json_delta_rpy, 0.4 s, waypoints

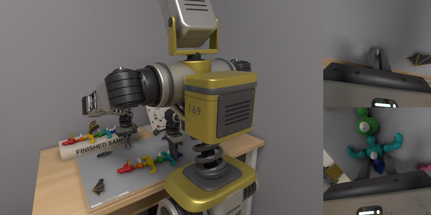R 288 -79 28, 0 1 -100, 99 -12 0, 35. L 527 75 26, 0 0 -100, 0 100 0, 11. Base. Camera -405 377 516, 83 -48 -27, -51 -86 -4

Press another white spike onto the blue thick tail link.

{"right": {"position": {"x": 0.9, "y": -0.7, "z": 34.6}, "rotation": {"roll": 0.0, "pitch": 0.0, "yaw": -0.7}}, "left": {"position": {"x": 0.1, "y": 0.1, "z": 0.2}, "grip": 0.00}}
